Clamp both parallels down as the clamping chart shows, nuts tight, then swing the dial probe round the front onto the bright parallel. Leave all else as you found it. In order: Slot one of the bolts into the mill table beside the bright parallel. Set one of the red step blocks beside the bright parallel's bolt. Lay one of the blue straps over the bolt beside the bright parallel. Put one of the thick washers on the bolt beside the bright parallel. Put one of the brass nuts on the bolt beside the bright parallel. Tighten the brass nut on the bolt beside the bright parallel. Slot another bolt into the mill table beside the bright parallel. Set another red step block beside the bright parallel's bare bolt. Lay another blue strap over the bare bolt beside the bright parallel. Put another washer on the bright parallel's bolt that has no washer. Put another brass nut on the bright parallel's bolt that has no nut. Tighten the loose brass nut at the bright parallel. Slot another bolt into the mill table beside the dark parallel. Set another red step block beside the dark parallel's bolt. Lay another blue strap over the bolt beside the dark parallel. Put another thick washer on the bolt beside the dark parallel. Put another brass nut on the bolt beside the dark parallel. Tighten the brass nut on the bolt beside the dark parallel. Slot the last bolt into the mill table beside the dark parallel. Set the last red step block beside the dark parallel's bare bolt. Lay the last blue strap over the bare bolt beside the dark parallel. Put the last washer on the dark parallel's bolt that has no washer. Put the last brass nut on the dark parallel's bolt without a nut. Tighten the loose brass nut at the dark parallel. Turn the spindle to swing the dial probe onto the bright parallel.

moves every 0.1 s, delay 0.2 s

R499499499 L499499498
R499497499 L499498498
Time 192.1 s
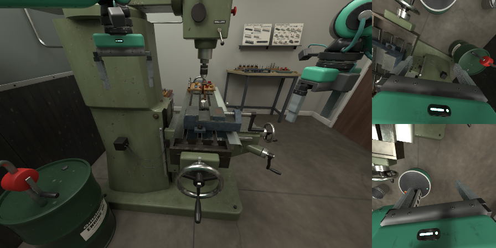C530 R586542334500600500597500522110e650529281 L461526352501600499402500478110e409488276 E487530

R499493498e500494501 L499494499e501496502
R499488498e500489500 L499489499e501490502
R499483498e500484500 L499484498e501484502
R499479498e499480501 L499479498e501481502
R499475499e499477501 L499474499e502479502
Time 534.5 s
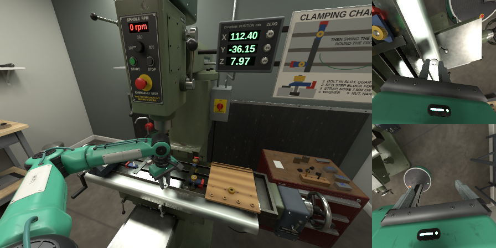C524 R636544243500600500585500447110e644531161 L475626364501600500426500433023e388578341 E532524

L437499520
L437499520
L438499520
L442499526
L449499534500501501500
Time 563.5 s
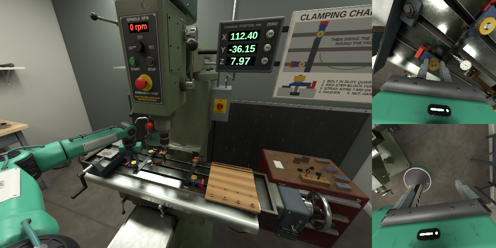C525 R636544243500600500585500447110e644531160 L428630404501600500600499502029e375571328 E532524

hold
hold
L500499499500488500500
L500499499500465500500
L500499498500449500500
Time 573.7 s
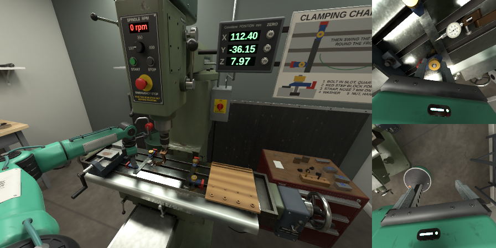C524 R636544243500600500585500447110e644531161 L428631404500600500550500413031e375571328 E532524

L500499498501513500500
L501499498501535500500
L501499498500551500500
L501499498499555501500
L501499498499557500500
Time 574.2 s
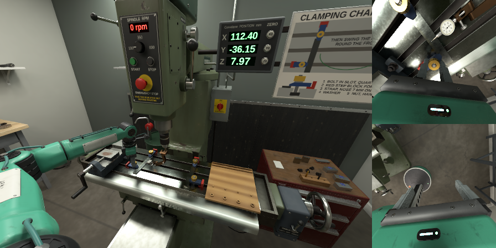C525 R636544243500600500585500447110e645531160 L428631404500600501527501404029e375571328 E532524

L500499498499556500500
L500499498500556500500
L500499498500556500500
L500499498499556501500e501498503
L499499498499556501500
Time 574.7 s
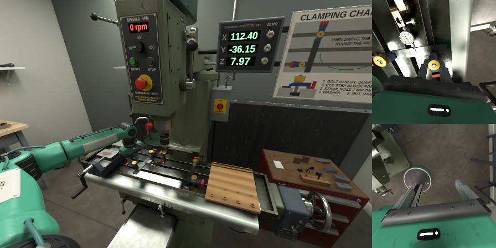C525 R636544243500600500585500447110e644531160 L429631404500600501423501436029e375571328 E532524

L499499498499556501500
L499499498500557501500
L499499498500556501500
L499499498499556501500
L500499499499557501500
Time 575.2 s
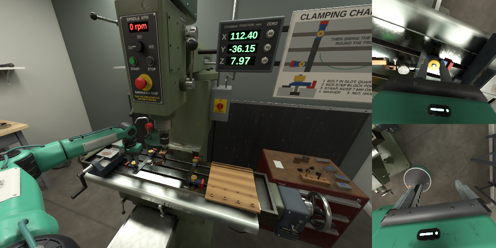C525 R636544243500600500585500447110e644531160 L428630404500600501404500527029e375570328 E532524

L500499499499557501500
L499499499500556501500
L499499498500556500500
L499499499500556500500
L499499499500556501500
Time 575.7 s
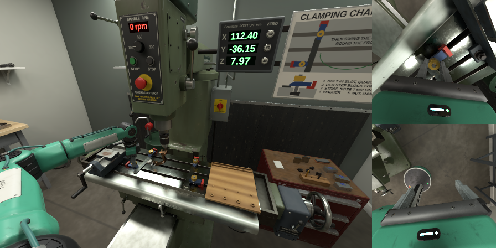C525 R636544243500600500585500447110e644531160 L428631404500600500487500599029e375571328 E532524

L500499499500556501500
L500499499500556501500
L500499499500556500500
L500499499500556500500
L500499499500556500500
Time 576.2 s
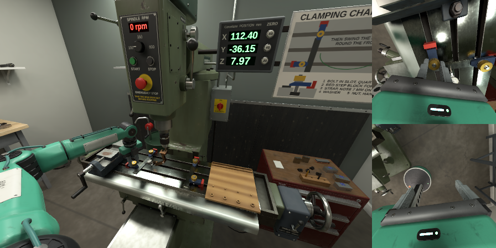C525 R636544243500600500585500447110e644531160 L428631404499600500573501568029e375571328 E532524

L500499499500557500500
L500499499500544500510e500497501
L500499499500521500508
L500498499
hold
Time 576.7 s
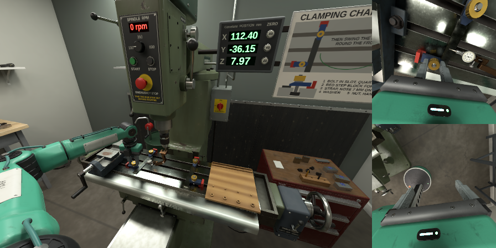C525 R636544243500600500585500447110e644531161 L428631404499600500597501477039e375571328 E532524

L500499498500487499500
L500499499501464499500
L499499499501449500500
L500499499500444500500
L500499499500444500500
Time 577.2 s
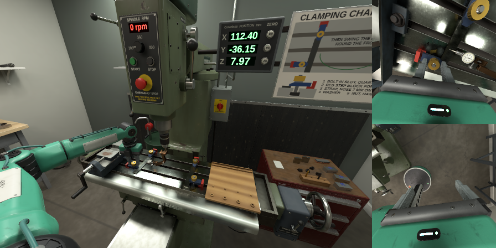C525 R636544243500600500585500447110e644531161 L428631404500600500600500496037e375571328 E532524

L500499499500444500500
L500499499500444499500
L500499499501444499500
L499498498500444500500
L500498498500444500500
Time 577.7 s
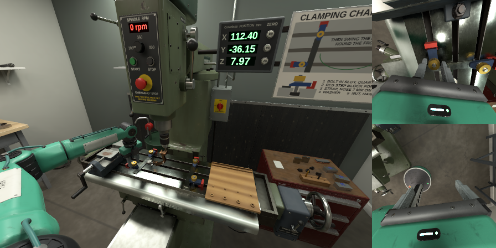C525 R636544243500600500585500447110e644531160 L429631404500600500552500585037e375571328 E532524

L500499499500444500500
L500500499500444500500
L500499499500444500500
L500499499501444500500
L499499499501443499500e500498501
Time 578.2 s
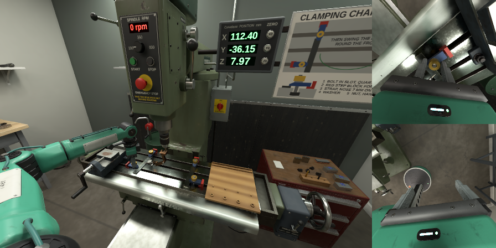C525 R636544243500600500585500447110e644531160 L428631404499600500443500582037e375572328 E532524

L499499499501444499500
L500498499500444499500
L501499499500444500500
L500499499500444500500
L500499499500444499500
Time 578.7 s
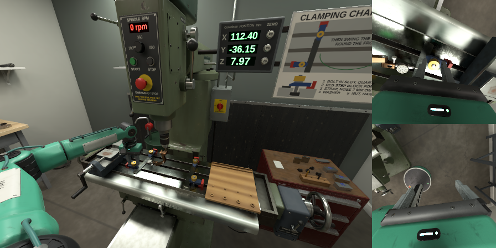C524 R636544243500600500585500447110e644531161 L428631404500600500400500500037e375571328 E532524

L499499499501443499500
L499499499501444500500
L500499498500444500500
L500499499500444499500
L500499499501444499500e500498501
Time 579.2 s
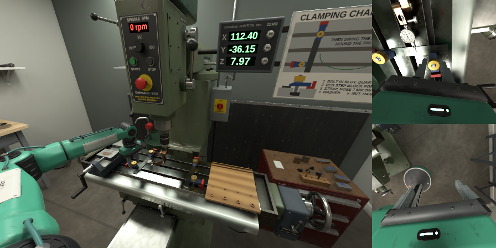C524 R636544243500600500585500447110e644531161 L428631404499600500460500408037e375572328 E532524

L500499499501444500500
L500498499500456500500
L500499499500479500500
hold
L500499499500500500500
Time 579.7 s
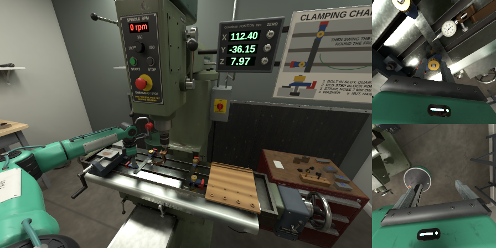C524 R636544243500600500585500447110e644531161 L428631404499600500546500411037e375571328 E532524

hold
L500499498500500500463
hold
hold
hold
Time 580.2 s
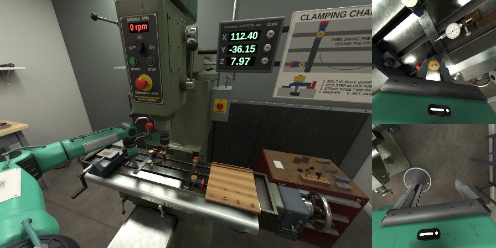C525 R636544243500600500585500447110e644531160 L429631404499600500550500414029e375571328 E532524

L499499499500513500500
L499499499500535500500
L498499499500551500500
L499499498500556500500
L499500498500556500500
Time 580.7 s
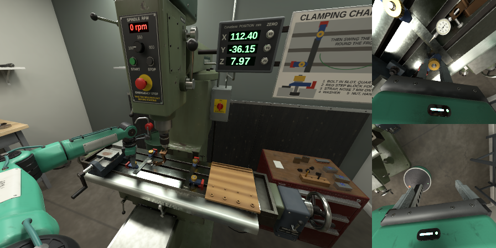C524 R636544243500600500585500447110e644531160 L428631404500600500507500400029e375571328 E532524

L499500498499556501500
L499499498499556501500
L500499498499556501500
L499499498499557500500
L499499498500556500500e501498503
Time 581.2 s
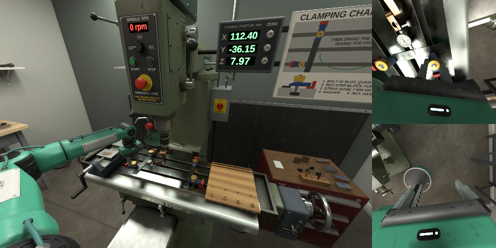C525 R636544243500600500585500447110e644531160 L428631404500600500423500437029e375571328 E532524

L499499498500556501500
L500499498500556501500
L500499498499556501500
L499499498499557501500
L499499498500556501500
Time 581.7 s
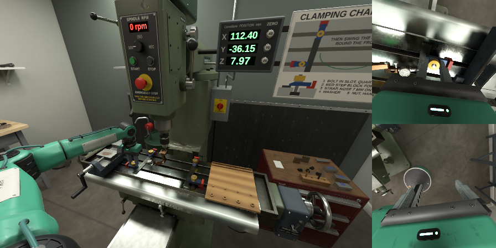C525 R636544243500600500585500447110e644531160 L428631404500600500411500546029e375570328 E532524

L499499498500556501500
L499499498500556501500
L499499498500557501500
L500499498500557501500
L500499498500556501500
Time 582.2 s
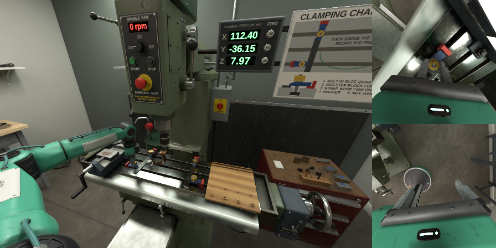C525 R636544243500600500585500447110e644531160 L428631404500600500497500600029e375571327 E532524

L500499498501556500500
L499499498501557500500
L499499498500549500500
L500499498500495500500
hold
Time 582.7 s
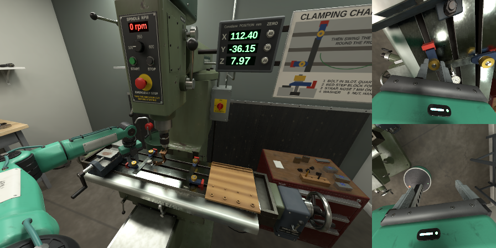C525 R636544243500600500585500447110e644531160 L428631404500600500578500562029e375571328 E532524

hold
hold
hold
L499499499500511500500
L499499499500522501500
L499499499500528501500
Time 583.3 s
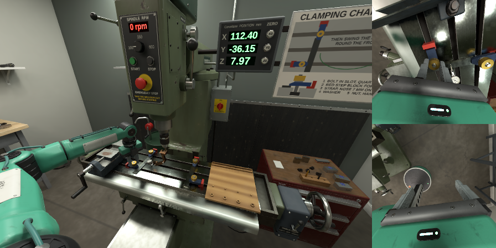C525 R636544243500600500585500447110e644531160 L428631404500600500570500572029e375571328 E532524

L500499498500529500500
L500499498500527500500
L499499499500525500500
L499499499500523500500
L499499499500521500500
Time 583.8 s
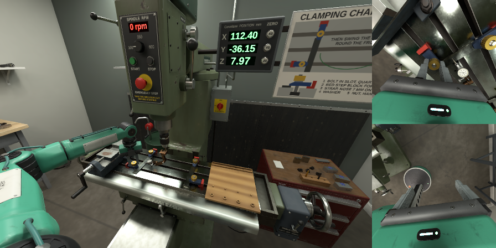C525 R636544243500600500585500447110e644531160 L428631404500600500595500531029e375572328 E532524

L500499499500513500500
hold
hold
L499499499501502500510
hold
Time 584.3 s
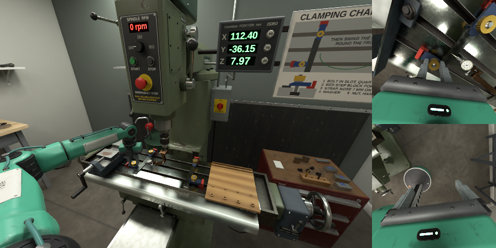C525 R636544243500600500585500447110e644531161 L428631404500600500600500509029e375572328 E532524

hold
hold
hold
hold
L501491498499500500500
L501484498
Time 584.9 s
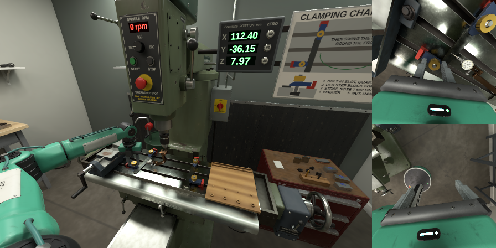C525 R636544243500600500585500447110e644531161 L428631404500600500600500508039e375571328 E532524

L501482499
L500484499
L500490499
hold
hold
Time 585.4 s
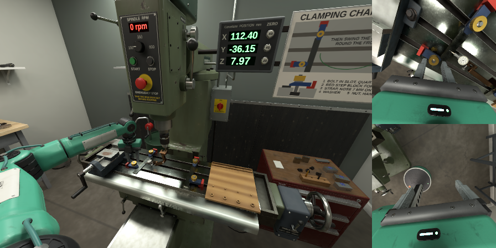C524 R636544243500600500585500447110e644531161 L428624404500600499600500508039e375571328 E532524

hold
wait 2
Le502506501
hold
Le502508501
Le503511502
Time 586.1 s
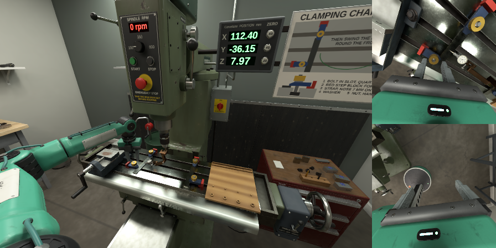C524 R636544243500600500585500447110e644531161 L429623404500600499600500508039e375572328 E532524

Le503512502
hold
Le501506500
hold
L499500498
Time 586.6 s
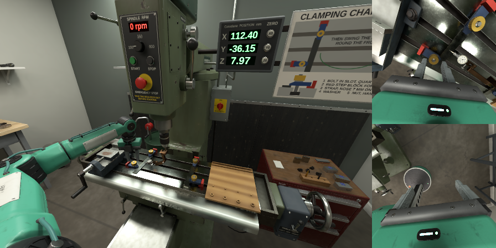C525 R636543243500600500585500447110e644531161 L429623404500600499600500508039e376576328 E532524

hold
hold
L502489498497491495504
L504479498494481490509
L506474497491476489500
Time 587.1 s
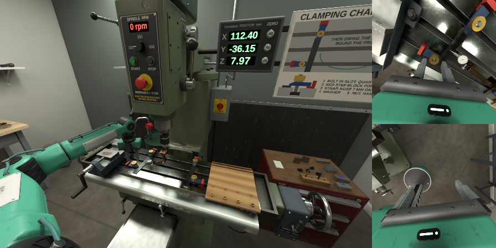C524 R636543243500600500585500447110e644531161 L429623404501600499600500509039e376576328 E532524

L508473497490475489504
L511474498489476490500
L514475499487477490504
L517477499486479489500
L518479499485483488503
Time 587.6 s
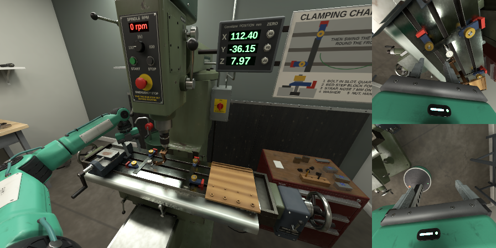C524 R636543243500600500585500447110e644531161 L434608404526595485581487557056e379578331 E532524

L518481498485488485500
L519482498485493482504
L519484498485496481500
L520484499485497480503
L520484499485497480500
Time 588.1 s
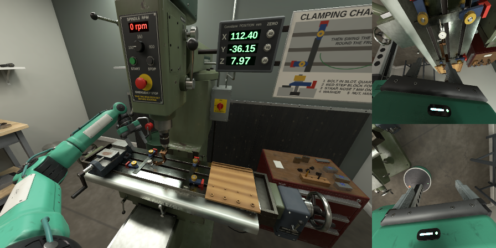C524 R636543243500600500585500447110e644531161 L444598404556576468563485576063e386584337 E532524

L520484499485497480503
L519484499484498480500
L519484500484498481504
L519484500483498481500e515515506
L518483500483499481503
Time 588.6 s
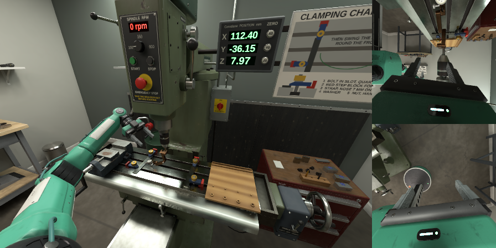C525 R636543243500600500585500447110e644531160 L454591404579543455555487583073e392590340 E532524

L517482500484499481500
L517483501484499481503
L515484501484500482500
L514484501485501483500
L510488500489500487500e519523500
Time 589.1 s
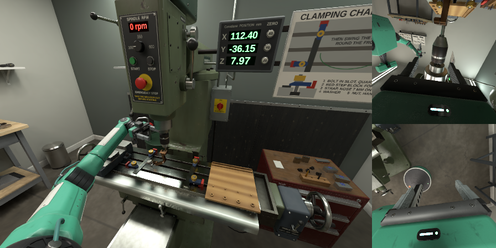C525 R636543243500600500585500447110e644531160 L463582405587498451549495587079e400600342 E532524

L507492500493500491500e519521500
L503495499496500495500e513512501
L501497499498500497500e506504501
hold
hold
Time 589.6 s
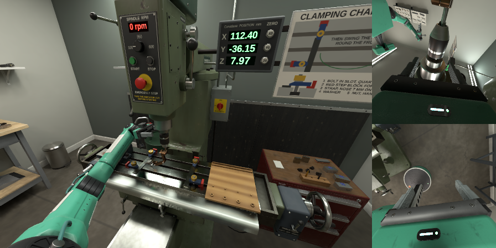C525 R636544243500600500585500447110e644531160 L467578406584474452549500587079e408610342 E532524

hold
L507496496499506499500
L514493494498512498497
L517492491499511498500
L516493489500508499500
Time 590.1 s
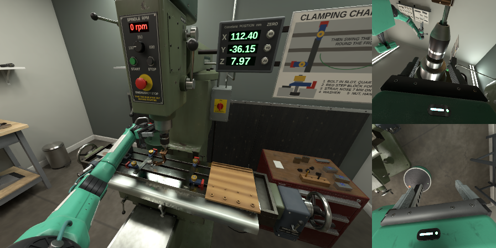C524 R636544243500600500585500447110e645531161 L470577405581472448555500584079e410610343 E532524

L513494488500506500494
L509495489500504500490
L506496492500502500500
L504497495500501500500
L502498498500501500500
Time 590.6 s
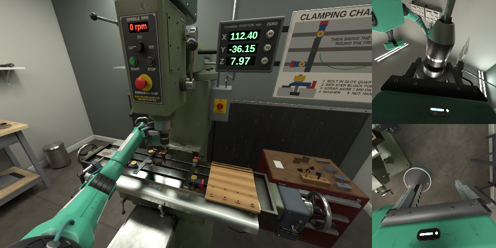C525 R636544243500600500585500447110e644531160 L477574400573471438565500576066e417611346 E532524

L500499499500501500460
L499499499500500500460
L499499499500500500490
L499499499500500500490
L500499499500499500490
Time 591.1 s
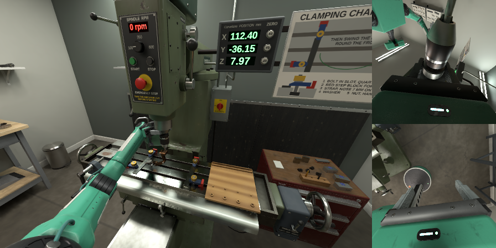C525 R636544243500600500585500447110e644531160 L477574400572471437566500576054e418611346 E532524

L500499499500495500500
L500499499500490500500
L500499500500486500500e488515486
L500499500500483500500e490521482
L500499501500479500500
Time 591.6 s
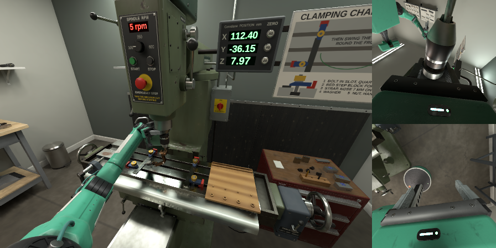C525 R636544243500600500585500447110e644531160 L478574400578471445557500582054e414613343 E532524

L500499501500477500500
L499499501500475499500
L499499501500475499500
L499499501500475499500
L499500501500475499500e483514469
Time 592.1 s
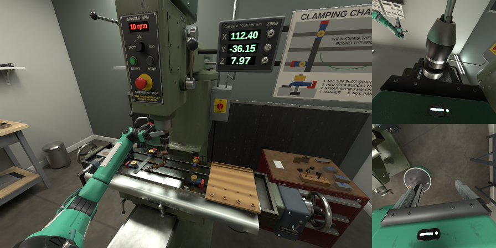C525 R636543243500600500585500447110e644531160 L479573402594471483518500598054e404623330 E532524

L498500501500475499500
L498500501500475499500
L497500501500475500500
L497500501500475500500e481500476
L497500501500475500500
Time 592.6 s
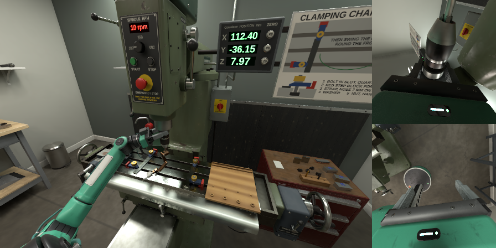C524 R636544244500600500585500447110e645531161 L479574404591471529470500595054e395631314 E532524

L496499501500476500500e461467488
L496498500501479499500e451439497
L496497499501481499500e454420509
L497497499501481499500e470420519
L498497499500478500500e490436527
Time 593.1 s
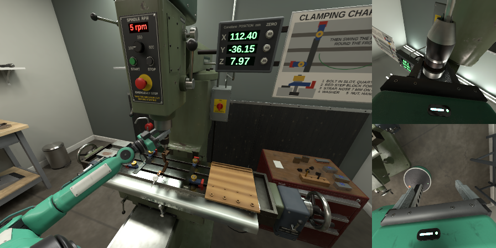C525 R636544244500600500585500447110e644531160 L477574405567470568428500570053e370605307 E532524

L498497499500477500500e503458529
L497497499500479500500e512494522
L497497499500481500500
L497497499501479500500e528547515
L496497498501476499500e540562515
